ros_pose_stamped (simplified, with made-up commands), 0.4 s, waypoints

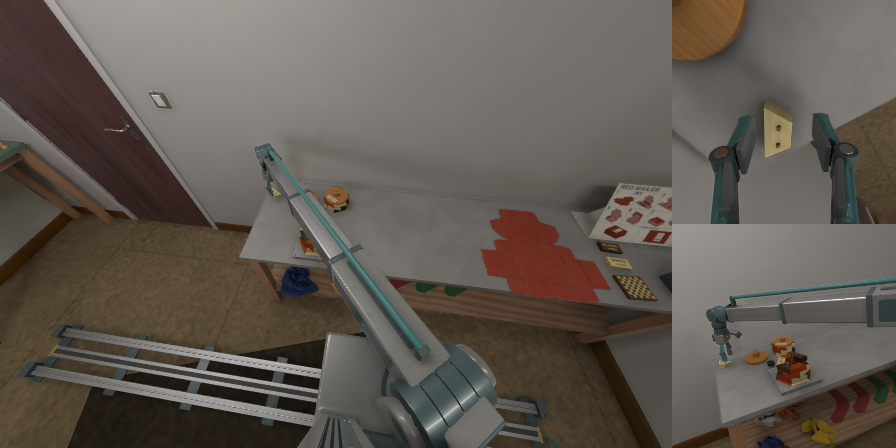R 821 603 72, 0 -1 -100, -84 54 0, 51. Base. Camera 29 180 899, 60 8 -80, 14 -99 0
pose: {position: {x: 0.8208, y: 0.6030, z: 0.0724}, orientation: {x: 0.480, y: -0.878, z: 0.002, w: 0.002}}
gripper: {position: 0.0511}
base: {forward: 0.0000, left: 0.0000, turn_left: 0.000}

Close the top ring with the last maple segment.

pose: {position: {x: 0.8494, y: 0.6296, z: 0.0575}, orientation: {x: 0.445, y: -0.896, z: -0.002, w: 0.001}}
